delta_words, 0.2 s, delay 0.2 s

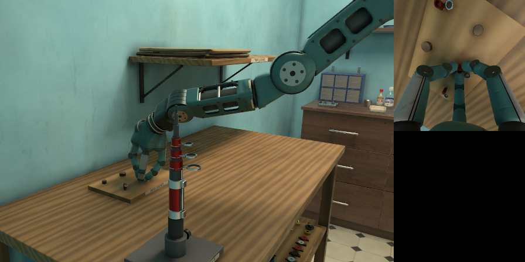R -141 349 868, -21 97 13, 82 24 -52, 9, tips 0 -13 152, 11 7 152, -11 7 152. Base. Camera 378, 0 25 97, 100 -2 0

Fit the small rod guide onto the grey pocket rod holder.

R up 13 close 9t500508496i489494494m511494494 B500500500
